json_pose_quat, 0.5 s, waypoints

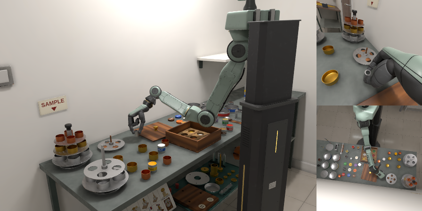R 425 456 71, -33 18 -93, 47 88 0, 6, tips 19 37 148, 21 72 150, 8 53 79, -14 50 71. Camera -949 967 657, 86 -42 -28, -44 -89 -4
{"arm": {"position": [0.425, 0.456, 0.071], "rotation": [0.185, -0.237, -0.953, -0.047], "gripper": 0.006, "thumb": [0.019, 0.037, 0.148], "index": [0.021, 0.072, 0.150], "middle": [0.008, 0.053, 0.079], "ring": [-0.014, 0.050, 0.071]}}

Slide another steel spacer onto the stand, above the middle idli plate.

{"arm": {"position": [0.338, 0.528, 0.120], "rotation": [0.182, -0.241, -0.952, -0.047], "gripper": 0.000, "thumb": [0.020, 0.050, 0.145], "index": [0.023, 0.060, 0.146], "middle": [0.008, 0.054, 0.076], "ring": [-0.014, 0.051, 0.068]}}
